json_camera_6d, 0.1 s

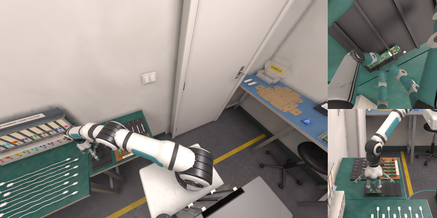R -557 305 893, -1 63 78, -91 32 -27, 28, tips 0 -22 147, 113 -37 129, 13 18 147, -12 17 147, -113 -36 129. Base. Camera 1731, 0 -63 -77
{"arm": {"position": [-0.557, 0.305, 0.893], "rotation": [0.421, 0.706, -0.569, -0.907, 0.322, -0.270], "gripper": 0.028, "thumb": [0.000, -0.022, 0.147], "index": [0.113, -0.037, 0.129], "middle": [0.013, 0.018, 0.147], "ring": [-0.012, 0.017, 0.147], "little": [-0.113, -0.036, 0.129]}, "base": [0.000, 0.000, 0.000]}

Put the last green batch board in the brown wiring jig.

{"arm": {"position": [-0.557, 0.316, 0.906], "rotation": [0.421, 0.706, -0.569, -0.907, 0.323, -0.271], "gripper": 0.028, "thumb": [0.000, -0.022, 0.147], "index": [0.113, -0.036, 0.129], "middle": [0.013, 0.018, 0.147], "ring": [-0.012, 0.017, 0.147], "little": [-0.113, -0.036, 0.129]}, "base": [0.000, 0.000, 0.000]}
